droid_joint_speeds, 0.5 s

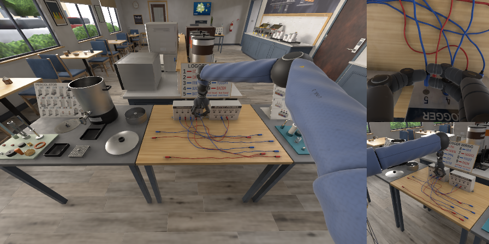R joints 99 19 -115 69 -70 12 51, 964 -131 88, 7 0 -100, -1 100 0, 1, tips 0 -14 159, 15 6 161, -15 12 161. Torso joints 684. Base. Camera 144 -4 710, 77 0 -64, 0 -100 0

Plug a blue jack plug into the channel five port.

[-0.01, -0.02, 0.00, -0.06, 0.00, 0.01, -0.02, 1.00, 0.000, 0.000, 0.000, 0.000, 0.000, 0.000, 0.000, 0.000, 0.000, 0.000, 0.000, 0.000, 0.000]
